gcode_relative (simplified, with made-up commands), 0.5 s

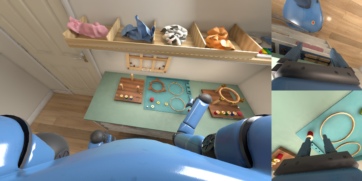R 415 -482 905, 14 -8 -99, 54 84 0, 43. L 161 212 877, 0 0 -100, 0 100 0, 94. Base. Camera 100 0 1665, 55 0 -84, 0 -100 0

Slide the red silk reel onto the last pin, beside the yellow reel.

T1 G91 G1 X-6.6 Y-28.7 Z-6.2 A-0.2 B-0.6 C-4.5 S42.8
